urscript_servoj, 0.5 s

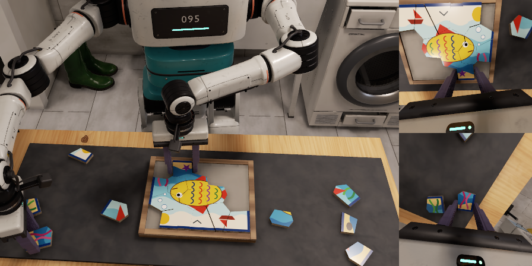R joints 87 35 -79 38 -99 94 -99, 614 -412 27, 0 0 -100, 98 19 0, 48. L joints 100 3 -99 79 -78 84 74, 453 -47 45, 0 0 -100, -2 -100 0, 54. Torso joints 356. Base. Camera 1073 -55 916, -64 6 -76, 9 100 0
servoj([1.5271, 0.6161, -1.3859, 0.6672, -1.7197, 1.6441, -1.7233]) # right
rq_move(158) # right
servoj([1.7539, 0.0447, -1.7204, 1.3730, -1.3614, 1.4734, 1.2840]) # left
rq_move(147) # left
set_torso([0.356])
set_base([0.000, 0.000, 0.0000])

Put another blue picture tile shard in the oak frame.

servoj([1.5855, 0.6494, -1.3751, 0.7836, -1.7114, 1.7241, -1.5545]) # right
rq_move(178) # right
servoj([1.7847, 0.0726, -1.6955, 1.3664, -1.3397, 1.5130, 1.2204]) # left
rq_move(131) # left
set_base([0.000, 0.000, -0.0005])
